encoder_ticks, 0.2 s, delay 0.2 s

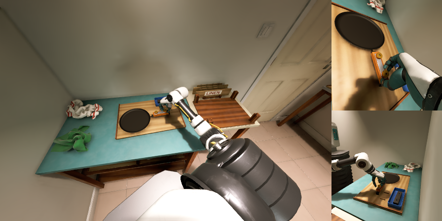R joints 15 35 91 47 -70 -20, 506 -406 875, 0 -1 -100, 94 33 0, 32, tips 15 23 124, 24 70 126, 6 70 125, -10 40 66, -22 39 59. Torso joints 391. Base. Head -38 47. Camera 60 -55 1493, 53 -42 -74, -62 -79 1
2221,2451,3081,2581,1252,1823,32,15,23,124,24,70,126,6,70,125,-10,40,66,-22,39,59,391,0,0,2048,1613,2580

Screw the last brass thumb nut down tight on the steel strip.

2451,2428,2771,2769,985,1196,32,15,24,124,24,70,126,6,69,125,-10,40,66,-21,39,59,391,0,0,2048,1615,2580
